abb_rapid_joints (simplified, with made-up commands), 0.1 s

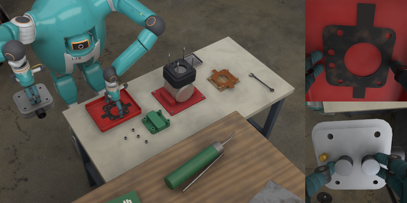R joints 113 91 -64 102 113 -110 43, 437 -344 374, -5 0 -100, 100 -1 -5, 56, tips 0 -38 145, 12 36 147, -12 35 147. L joints 113 34 -108 106 -94 57 95, 394 18 21, -1 1 -100, 100 -2 -1, 105, tips 0 62 145, 12 -59 147, -12 -59 147. Torso joints 422. Base. Camera 1465 -461 1374, -55 37 -75, 56 83 -1
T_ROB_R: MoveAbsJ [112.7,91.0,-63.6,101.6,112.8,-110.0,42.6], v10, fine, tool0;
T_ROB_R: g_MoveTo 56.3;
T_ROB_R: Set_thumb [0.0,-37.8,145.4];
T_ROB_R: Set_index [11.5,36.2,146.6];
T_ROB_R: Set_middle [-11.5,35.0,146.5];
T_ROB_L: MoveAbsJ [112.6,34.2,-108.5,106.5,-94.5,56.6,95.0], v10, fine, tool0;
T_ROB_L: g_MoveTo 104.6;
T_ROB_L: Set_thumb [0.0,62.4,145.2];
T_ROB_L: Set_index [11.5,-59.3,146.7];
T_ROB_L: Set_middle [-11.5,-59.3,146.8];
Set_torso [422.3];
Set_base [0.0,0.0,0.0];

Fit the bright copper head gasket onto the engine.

T_ROB_R: MoveAbsJ [113.1,90.7,-63.5,101.1,113.0,-110.7,42.8], v40, fine, tool0;
T_ROB_R: g_MoveTo 41.5;
T_ROB_R: Set_thumb [0.0,-10.5,137.5];
T_ROB_R: Set_index [11.5,13.2,140.6];
T_ROB_R: Set_middle [-11.5,13.8,141.6];
T_ROB_L: MoveAbsJ [112.6,34.2,-108.5,106.6,-94.6,56.5,95.0], v10, fine, tool0;
T_ROB_L: g_MoveTo 100.9;
T_ROB_L: Set_thumb [0.0,59.8,145.3];
T_ROB_L: Set_index [11.5,-59.1,146.3];
T_ROB_L: Set_middle [-11.5,-59.1,146.4];
Set_base [0.0,0.2,0.0];
